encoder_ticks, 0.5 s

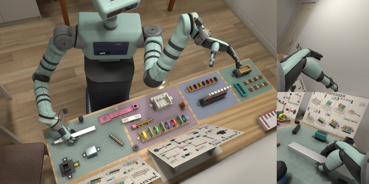R joints 20 35 -4 102 86 -82 33, 489 -219 18, -15 48 -87, 96 29 0, 19, tips 13 22 104, 17 54 105, 3 54 105. L joints 105 8 33 110 -6 -122 99, 492 348 659, 99 -6 -12, -7 -100 -3, 81, tips 13 10 103, 18 -89 104, 3 -89 105. Torso joints 225. Base. Camera 854 -74 1172, -46 19 -87, 13 98 14
2270,2449,2001,3214,3028,1120,2421,19,13,22,104,17,54,105,3,54,105,3240,2137,2427,3296,1983,661,3175,81,13,10,103,18,-89,104,3,-89,105,225,0,0,2048

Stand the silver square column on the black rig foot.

2319,2518,1995,3279,3068,1067,2535,4,14,34,101,17,45,103,4,50,104,3240,2137,2427,3296,1983,661,3175,81,13,10,103,18,-89,104,3,-89,105,225,0,0,2048
